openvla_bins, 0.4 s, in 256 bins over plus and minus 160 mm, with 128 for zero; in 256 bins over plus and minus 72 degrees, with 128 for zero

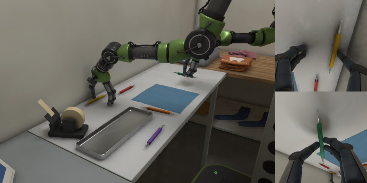R 262 -99 1263, -34 86 39, 29 49 -82, 7, tips 0 -12 145, 12 12 146, -12 13 146. L -162 34 1062, -1 92 39, -83 -23 51, 82, tips 0 51 145, 12 -48 146, -12 -48 146. Base. Camera 470, 1 -92 -39

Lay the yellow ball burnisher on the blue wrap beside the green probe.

123 126 121 108 174 157 0 128 128 128 128 128 128 128 128 128 127 129 128 128 128 128 137 128 124 128 128 133 128 128 133 128 128 128 128
